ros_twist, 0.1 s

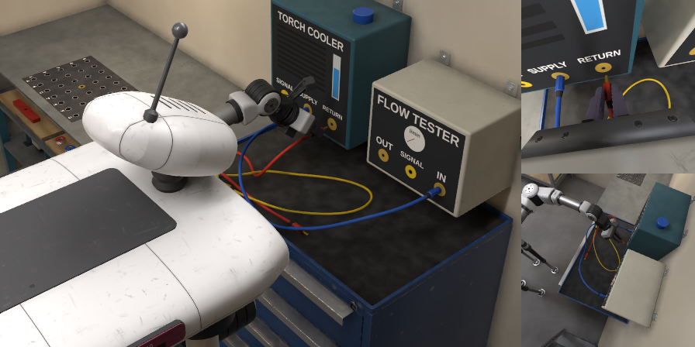R 785 363 1108, 73 2 -68, 3 -100 1, 14. Base. Camera -299 -837 2143, 49 65 -58, 79 -62 -2

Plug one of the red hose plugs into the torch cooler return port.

twist: {linear: {x: 0.041, y: 0.007, z: 0.004}, angular: {x: 0.02, y: 0.03, z: -0.04}}
gripper: {position: 0.000}
cmd_vel: {linear: {x: 0.000, y: 0.000}, angular: {z: 0.00}}
